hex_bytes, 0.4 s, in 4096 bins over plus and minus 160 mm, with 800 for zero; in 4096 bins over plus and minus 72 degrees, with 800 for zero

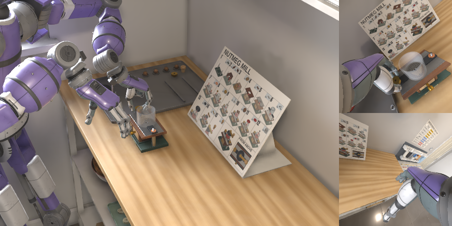R -170 805 1207, 0 100 0, 93 0 -36, 96, tips 15 -12 123, 21 106 124, 4 106 125, -13 107 122. L -114 1028 1655, 0 100 -1, -96 0 -29, 26, tips 14 -26 124, 24 -67 125, 6 -67 125, -10 -41 56. Base. Camera 1120, 0 54 84, 100 0 0

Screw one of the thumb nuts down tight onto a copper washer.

8008008008008008000008008008008008008008008008008008008007F98058058077FF357CCE8147B77F68028217F5800826805800814880800800800
